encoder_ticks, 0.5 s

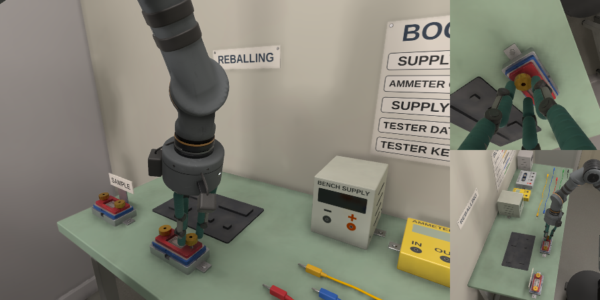R joints 79 -84 38 116 33 28 -138, 458 -42 66, 10 27 -96, -98 -15 -14, 28. Torso joints 811. Base. Camera 146 -393 384, 74 59 -31, 61 -79 -4
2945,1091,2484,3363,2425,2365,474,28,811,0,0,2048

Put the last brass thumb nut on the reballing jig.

2954,1082,2496,3359,2441,2357,460,10,811,0,0,2048
